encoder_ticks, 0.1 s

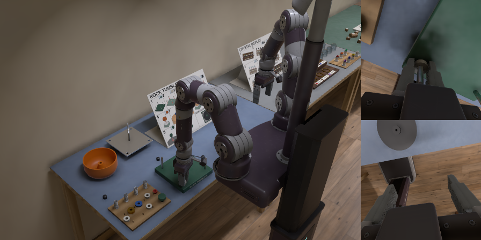R joints 35 6 12 130 0 33 -35, 283 -344 306, -1 0 -100, 0 -100 0, 94. L joints -9 32 57 90 20 0 7, 337 143 48, 0 0 -100, 31 -95 0, 25. Torso joints 819. Base. Camera -487 1011 1219, 57 -59 -57, -71 -70 0
2444,2117,2180,3528,2046,2419,1654,94,1943,2417,2699,3074,2279,2052,2129,25,819,0,0,2048

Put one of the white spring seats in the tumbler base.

2443,2118,2180,3528,2046,2419,1654,94,1943,2427,2698,3066,2279,2051,2130,36,819,0,0,2048
